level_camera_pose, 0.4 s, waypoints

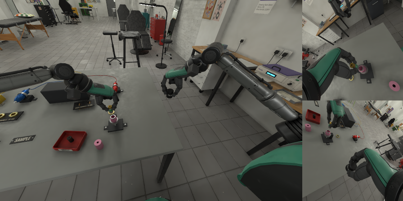R 100 297 392, 0 100 1, -81 0 58, 23, tips 16 27 124, 24 65 125, 6 65 125, -10 43 56, -22 42 51. L -175 364 346, 0 100 -1, -86 -1 -52, 11, tips 15 -34 124, 24 -60 125, 6 -60 125, -10 -43 56, -22 -41 51. Base. Head -20 34. Camera 1293, 3 67 75, 100 -4 0
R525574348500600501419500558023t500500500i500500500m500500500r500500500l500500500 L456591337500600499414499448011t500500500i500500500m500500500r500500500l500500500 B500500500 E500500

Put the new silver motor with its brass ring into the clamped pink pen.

R525574348500600501419500558007t501514496i499494498m500493497 L457593337500600499415500448000t502487496i499507498m500507497
